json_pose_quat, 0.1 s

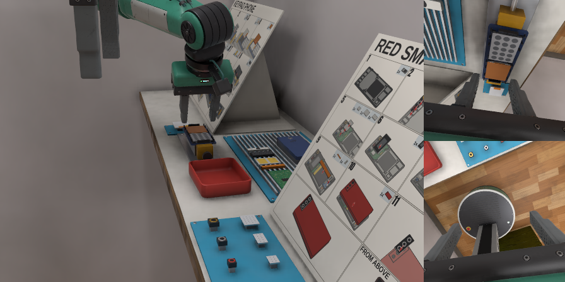R 367 -146 256, 0 0 -100, 0 -100 0, 110. L 473 259 68, -8 43 -90, -98 -19 0, 47. Camera 482 -724 356, 2 94 -33, 100 -2 0
{"right": {"position": [0.367, -0.146, 0.256], "rotation": [0.001, 1.000, 0.000, -0.001], "gripper": 0.110}, "left": {"position": [0.473, 0.259, 0.068], "rotation": [0.145, -0.752, 0.620, 0.174], "gripper": 0.047}}

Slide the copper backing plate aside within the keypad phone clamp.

{"right": {"position": [0.368, -0.146, 0.256]}, "left": {"position": [0.468, 0.267, 0.059], "rotation": [0.146, -0.750, 0.619, 0.179]}}
